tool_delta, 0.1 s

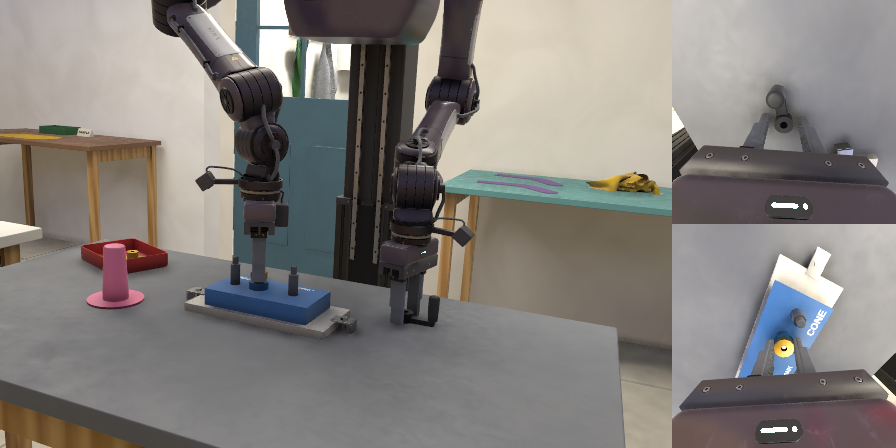R -112 291 959, 0 100 0, -11 0 99, 27. L 130 347 949, 0 100 0, -59 0 -80, 42. Base. Camera 362, 1 21 98, 100 -5 0

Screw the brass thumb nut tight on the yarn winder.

R500500500500500504473 L500500500
